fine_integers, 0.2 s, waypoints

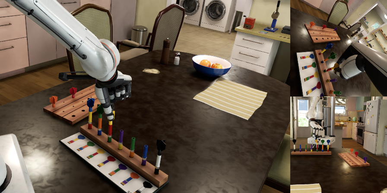R 485 126 156, 18 -4 -98, 53 85 6, 0, tips 21 50 176, 23 79 178, 9 64 90, -15 61 79, -31 60 72. Camera 102 -638 659, 50 74 -45, 85 -51 11
48493,12557,15610,8261,28428,181,45,2075,4974,17580,2285,7932,17778,946,6367,8954,-1470,6092,7943,-3143,5959,7177

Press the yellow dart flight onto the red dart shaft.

48536,12537,15608,8265,28425,187,1372,2174,3723,17589,2186,9443,17739,946,6067,9454,-1470,5892,8443,-3043,5759,7677
